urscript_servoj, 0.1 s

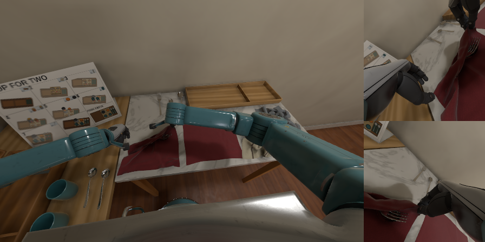R joints 61 15 -78 97 21 -88 76, 490 -8 905, -1 -1 -100, 100 0 -1, 0, tips 15 40 125, 22 51 126, 5 48 125. L joints 51 57 -74 129 23 -76 75, 420 210 908, 0 0 -100, -100 0 0, 35, tips 15 -22 124, 21 -72 125, 4 -72 126. Torso joints 353. Base. Camera 127 -9 1401, 60 -8 -79, -13 -99 0
servoj([1.0632, 0.2538, -1.3641, 1.6995, 0.3744, -1.5281, 1.3318]) # right
rq_move(255) # right
set_thumb([0.015, 0.040, 0.125]) # right
set_index([0.022, 0.051, 0.126]) # right
set_middle([0.005, 0.048, 0.125]) # right
servoj([0.8975, 0.9867, -1.2863, 2.2513, 0.4065, -1.3291, 1.3044]) # left
rq_move(161) # left
set_thumb([0.015, -0.022, 0.124]) # left
set_index([0.021, -0.072, 0.125]) # left
set_middle([0.004, -0.072, 0.126]) # left
set_torso([0.353])
set_base([0.000, 0.000, 0.0000])

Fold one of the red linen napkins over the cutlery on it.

servoj([1.0654, 0.2493, -1.3627, 1.6887, 0.3760, -1.5236, 1.3278]) # right
set_thumb([0.018, 0.070, 0.112]) # right
set_index([0.019, 0.030, 0.116]) # right
set_middle([0.005, 0.040, 0.120]) # right
rq_move(160) # left
